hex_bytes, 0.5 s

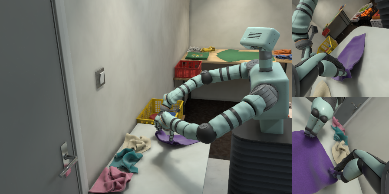R 56 818 1555, -3 100 -3, -79 -4 -61, 0, tips 11 25 104, 17 37 104, 6 38 105. L 119 820 1432, 1 100 4, -20 4 -98, 0, tips 15 -35 106, 18 -48 104, 7 -46 107. Base. Camera 997, -1 36 93, 100 3 0

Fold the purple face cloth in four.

8DC5D75F37CA7E7943FEE80080080080080080080080080089C8265FC8307FA68FFFF800800800800800800800800800800800800
